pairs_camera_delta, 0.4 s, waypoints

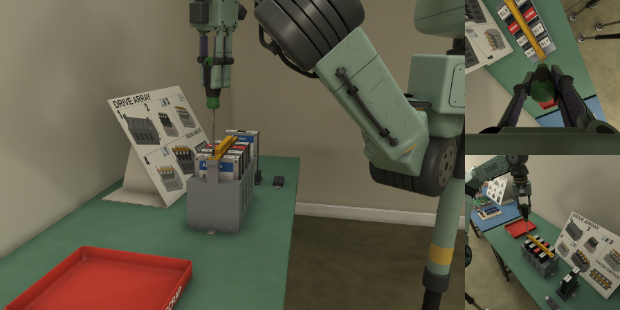R -39 -153 752, -2 96 29, 73 21 -65, 31. Base. Camera 385, 1 -96 -27

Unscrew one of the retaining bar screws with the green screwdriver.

position x=+3 y=+2 z=+0 rotation rx=+1.5 ry=-55.8 rz=-17.5 grip=-30
